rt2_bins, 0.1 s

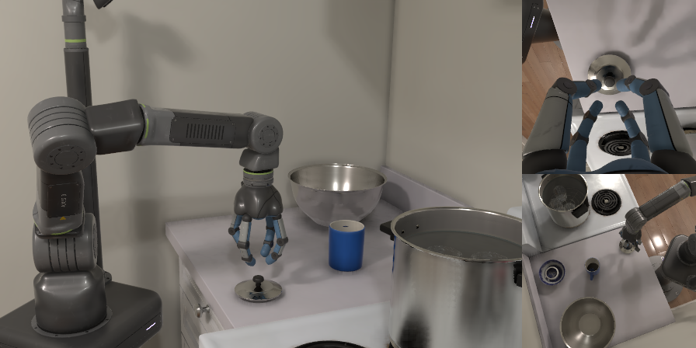R 380 148 85, 0 0 -100, 100 -9 0, 37, tips 0 -26 146, 26 0 146, -1 26 146, -26 0 146. Camera 902 -965 603, -40 87 -27, 91 42 0

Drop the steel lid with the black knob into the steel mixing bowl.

0 128 127 121 128 128 128 193 128 128 128 128 128 128 128 128 128 128 128 128
